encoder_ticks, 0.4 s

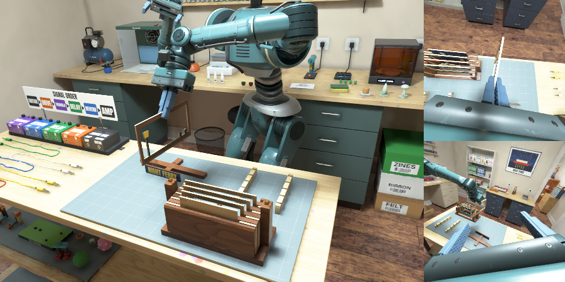R joints 55 37 -3 139 -99 83 -4, 375 -115 1302, 58 78 -23, 79 -46 41, 110. L joints 119 52 -117 107 -109 76 84, 548 305 1095, 51 27 -82, 47 -88 0, 3. Torso joints 433. Base. Camera 787 1057 1402, -40 -79 -46, -88 48 -6
2673,2465,2013,3624,918,2993,2005,110,3404,2639,718,3261,803,2918,3006,3,433,0,0,2048

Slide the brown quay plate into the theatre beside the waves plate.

2670,2465,2014,3625,918,2992,2004,110,3406,2620,697,3201,831,3068,3233,0,434,0,0,2048
